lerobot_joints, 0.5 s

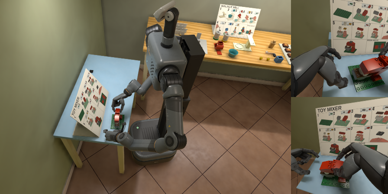R joints -28 13 -52 112 -38 -41 96, 349 45 116, 17 64 -75, 92 -37 -11, 15, tips 17 24 123, 25 66 124, 6 45 64, -14 43 56. L joints 3 66 -57 96 -38 9 137, 401 184 65, -16 -62 -76, -99 12 12, 45, tips 17 -4 122, 27 -88 123, 6 -44 75, -13 -40 67. Torso joints 758. Base. Camera 399 868 1328, -18 -59 -79, -98 20 7
{"right_j1.pos": -28.4, "right_j2.pos": 12.9, "right_j3.pos": -52.2, "right_j4.pos": 111.9, "right_j5.pos": -38.5, "right_j6.pos": -40.6, "right_j7.pos": 96.1, "right_grip.pos": 15, "right_thumb_x.pos": 16.8, "right_thumb_y.pos": 24.5, "right_thumb_z.pos": 123.3, "right_index_x.pos": 25.2, "right_index_y.pos": 66.0, "right_index_z.pos": 124.4, "right_middle_x.pos": 5.6, "right_middle_y.pos": 45.0, "right_middle_z.pos": 63.7, "right_ring_x.pos": -13.6, "right_ring_y.pos": 43.1, "right_ring_z.pos": 55.9, "left_j1.pos": 3.1, "left_j2.pos": 66.3, "left_j3.pos": -57.4, "left_j4.pos": 95.9, "left_j5.pos": -38.0, "left_j6.pos": 9.5, "left_j7.pos": 137.4, "left_grip.pos": 47, "left_thumb_x.pos": 16.8, "left_thumb_y.pos": -4.4, "left_thumb_z.pos": 121.6, "left_index_x.pos": 27.4, "left_index_y.pos": -88.3, "left_index_z.pos": 123.1, "left_middle_x.pos": 5.6, "left_middle_y.pos": -43.6, "left_middle_z.pos": 75.0, "left_ring_x.pos": -13.1, "left_ring_y.pos": -39.9, "left_ring_z.pos": 66.6, "t1.pos": 758.0, "forward.pos": 0.0, "left.pos": 0.0, "turn_left.pos": 0.0}

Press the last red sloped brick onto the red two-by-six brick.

{"right_j1.pos": -26.9, "right_j2.pos": 13.7, "right_j3.pos": -52.2, "right_j4.pos": 111.1, "right_j5.pos": -35.9, "right_j6.pos": -39.3, "right_j7.pos": 95.1, "right_grip.pos": 0, "right_thumb_x.pos": 18.8, "right_thumb_y.pos": 40.5, "right_thumb_z.pos": 119.3, "right_index_x.pos": 24.3, "right_index_y.pos": 51.8, "right_index_z.pos": 119.8, "right_middle_x.pos": 5.6, "right_middle_y.pos": 45.0, "right_middle_z.pos": 63.6, "right_ring_x.pos": -13.4, "right_ring_y.pos": 42.7, "right_ring_z.pos": 56.3, "left_j1.pos": 3.1, "left_j2.pos": 66.3, "left_j3.pos": -57.4, "left_j4.pos": 96.0, "left_j5.pos": -37.9, "left_j6.pos": 9.5, "left_j7.pos": 137.4, "left_grip.pos": 47, "left_thumb_x.pos": 17.0, "left_thumb_y.pos": -4.1, "left_thumb_z.pos": 122.1, "left_index_x.pos": 27.2, "left_index_y.pos": -88.3, "left_index_z.pos": 123.1, "left_middle_x.pos": 5.6, "left_middle_y.pos": -43.6, "left_middle_z.pos": 74.9, "left_ring_x.pos": -13.2, "left_ring_y.pos": -40.0, "left_ring_z.pos": 66.0, "t1.pos": 758.1, "forward.pos": 0.0, "left.pos": 0.0, "turn_left.pos": 0.0}
